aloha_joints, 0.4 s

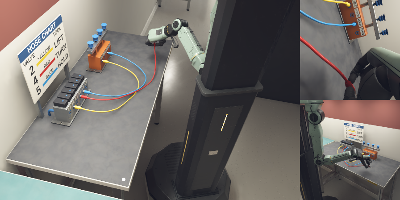R joints -13 -8 117 26 -65 -78, 518 179 78, 55 -7 -84, 19 98 5, 1, tips 22 40 129, 25 68 131, 8 53 78, -13 50 70. Torso joints 744. Base. Camera -889 510 976, 71 -16 -69, -18 -98 5
[-0.227, -0.147, 2.044, 0.453, -1.137, -1.361, 0.01, 0.022, 0.040, 0.129, 0.025, 0.068, 0.131, 0.008, 0.053, 0.078, -0.013, 0.050, 0.070, 0.744, 0.000, 0.000, 0.000]

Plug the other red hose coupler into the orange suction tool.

[-0.200, -0.017, 1.919, 0.735, -1.379, -1.683, 0.00, 0.026, 0.063, 0.115, 0.030, 0.046, 0.115, 0.008, 0.053, 0.076, -0.013, 0.051, 0.068, 0.744, 0.000, 0.000, 0.000]
